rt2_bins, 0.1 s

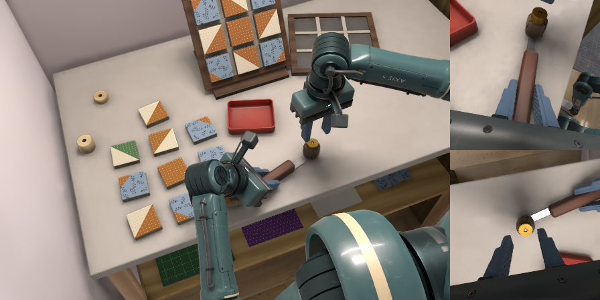R 455 108 93, 0 1 -100, -23 97 1, 38. L 406 220 20, 31 -63 -71, -90 -43 -1, 24. Base. Camera -79 356 837, 58 -6 -81, -18 -98 -6

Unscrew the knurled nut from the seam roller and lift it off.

0 128 128 126 128 128 91 167 128 128 128 128 128 128 255 128 128 128
